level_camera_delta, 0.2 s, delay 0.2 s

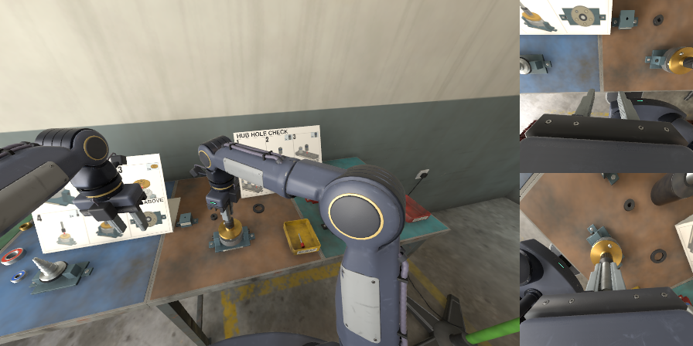R -101 433 363, 0 100 0, 31 0 95, 16. L -322 370 270, 1 100 0, 99 -1 12, 42. Base. Camera 584, 0 60 80, 100 0 0

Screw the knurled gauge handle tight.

R500501500500513500515 L500500500 B500500500
